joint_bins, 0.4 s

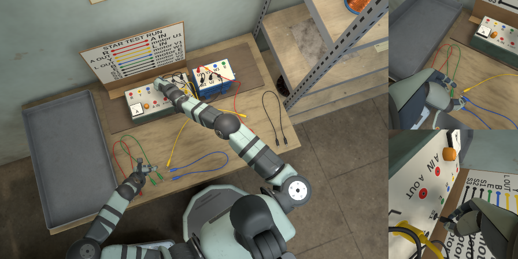R joints 97 -10 13 46 14 6 -62, 748 -95 951, 50 -49 -71, 70 72 0, 1, tips 13 30 104, 14 51 105, 5 38 53, -8 36 47. L joints 133 45 31 128 31 2 44, 428 150 1010, -7 -75 -65, -56 -51 65, 18, tips 12 -18 104, 13 -61 105, 6 -36 62, -8 -34 55. Torso joints 814. Base. Camera 206 81 2268, 20 -13 -97, -54 -84 0

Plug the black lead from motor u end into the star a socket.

125 128 127 126 128 128 128 0 128 128 128 128 128 128 128 128 128 128 128 128 128 128 128 128 128 128 128 56 128 128 128 128 128 128 128 128 128 128 128 128 128 128 128 128
